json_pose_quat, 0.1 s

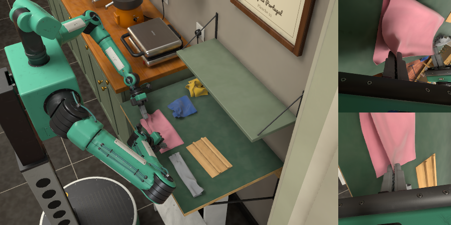R 458 -155 35, 66 14 -74, 75 0 67, 2. L 461 68 34, -1 -70 -71, 18 -70 69, 2. Base. Camera 25 -1251 1504, 28 63 -72, 89 -45 -5
{"right": {"position": [0.458, -0.155, 0.035], "rotation": [0.203, 0.642, 0.676, 0.300], "gripper": 0.002}, "left": {"position": [0.461, 0.068, 0.034], "rotation": [0.379, 0.921, 0.083, -0.041], "gripper": 0.002}, "base": [0.000, 0.000, 0.000]}

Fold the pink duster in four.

{"right": {"position": [0.458, -0.155, 0.034], "gripper": 0.000}, "left": {"position": [0.458, 0.068, 0.033], "rotation": [0.379, 0.921, 0.083, -0.040], "gripper": 0.000}}
